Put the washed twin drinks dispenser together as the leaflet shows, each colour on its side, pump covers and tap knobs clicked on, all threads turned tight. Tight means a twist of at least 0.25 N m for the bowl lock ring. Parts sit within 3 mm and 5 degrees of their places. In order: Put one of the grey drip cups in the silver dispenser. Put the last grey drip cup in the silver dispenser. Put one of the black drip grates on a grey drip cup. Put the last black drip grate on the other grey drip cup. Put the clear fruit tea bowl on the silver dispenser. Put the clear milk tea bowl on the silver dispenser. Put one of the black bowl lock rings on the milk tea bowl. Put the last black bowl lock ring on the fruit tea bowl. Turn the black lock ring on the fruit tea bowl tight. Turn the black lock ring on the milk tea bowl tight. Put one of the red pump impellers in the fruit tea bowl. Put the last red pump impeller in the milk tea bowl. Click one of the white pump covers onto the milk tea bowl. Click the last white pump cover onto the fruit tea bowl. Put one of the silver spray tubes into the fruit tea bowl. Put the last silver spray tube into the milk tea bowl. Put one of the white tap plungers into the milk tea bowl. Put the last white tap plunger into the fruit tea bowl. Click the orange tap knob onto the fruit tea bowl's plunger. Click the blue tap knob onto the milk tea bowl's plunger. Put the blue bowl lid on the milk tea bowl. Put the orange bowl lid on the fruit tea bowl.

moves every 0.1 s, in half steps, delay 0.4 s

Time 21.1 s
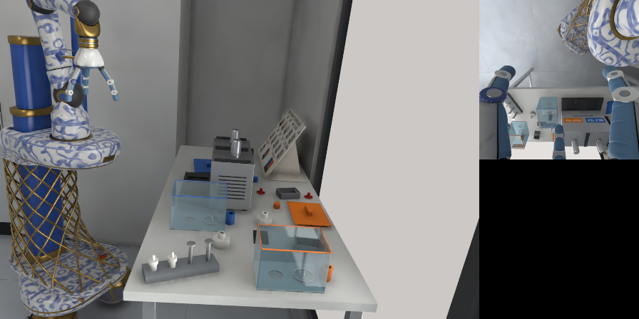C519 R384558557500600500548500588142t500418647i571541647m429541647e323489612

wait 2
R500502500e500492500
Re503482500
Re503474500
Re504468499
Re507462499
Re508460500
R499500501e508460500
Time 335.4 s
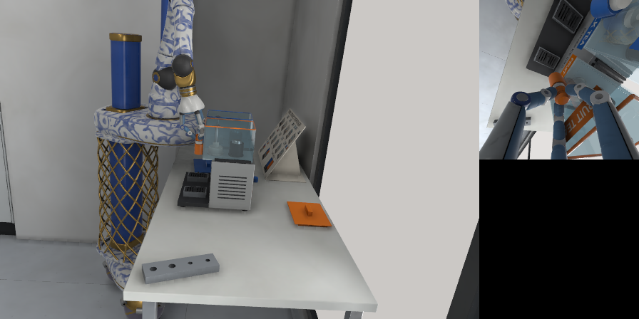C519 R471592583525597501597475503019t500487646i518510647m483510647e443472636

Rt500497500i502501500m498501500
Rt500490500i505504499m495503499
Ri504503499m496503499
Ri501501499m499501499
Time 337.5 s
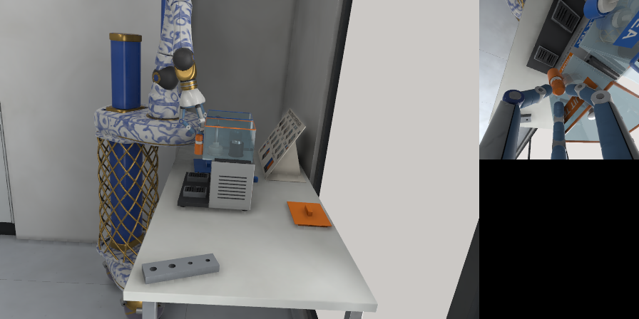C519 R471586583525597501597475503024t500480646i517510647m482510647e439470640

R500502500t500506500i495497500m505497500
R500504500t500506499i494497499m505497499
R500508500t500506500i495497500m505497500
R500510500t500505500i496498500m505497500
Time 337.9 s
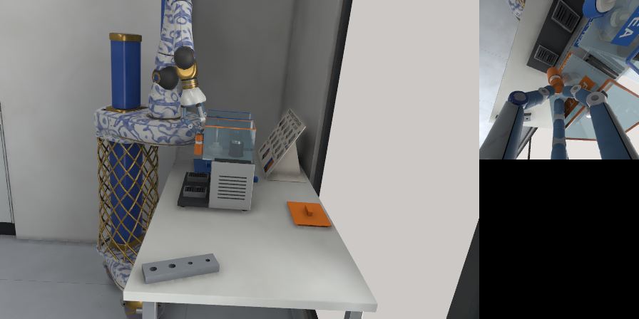C519 R472585583524597501597476504012t500485647i511506647m488507647e440470640

R500512500t500502500i498499499m502499499
R499516501t500505497i492496496m507496496
R500522500t500508496i489494494m510494494
R500526500
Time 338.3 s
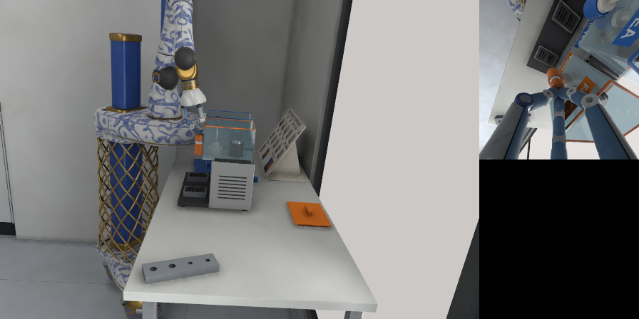C519 R472586583524597501597476504000t500491647i507504648m493504648e441470639

R501530501t500507497
R503532503
hold
hold
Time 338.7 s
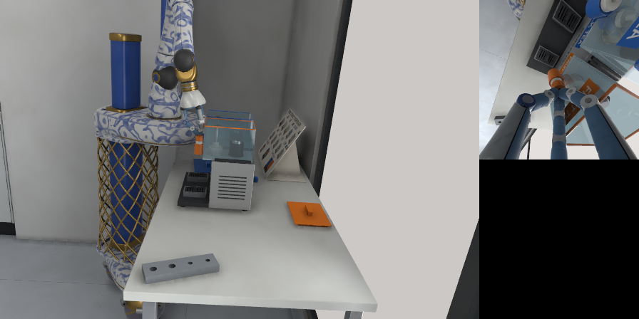C519 R471587582525597501597475504000t500493647i505504647m493504647e441470638

hold
hold
R504522504
R504510504
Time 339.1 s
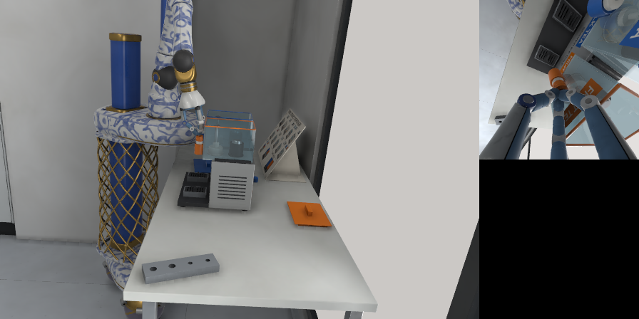C519 R471588582525597500597475504000t500493647i503504646m493503647e441471638

R504496504
R503480503m511495495
R503460500t500508496i490493494m512494494
R501444499t500509495i488492493m513494493
R500442500t500510495i487492492m514493492
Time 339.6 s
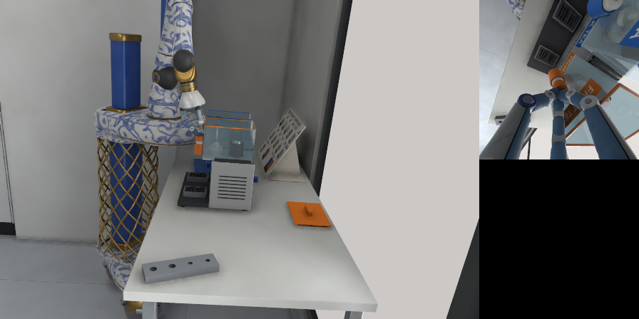C519 R471587582525597501597475504000t500493647i504504646m492503647e441471639

R500446500t500511494i486491491m515493491
R500458500t500512494i485491490m516492490
R501474501500500500500t500513493i484490489m517492489
R503488500t500514492i483490488m518491488
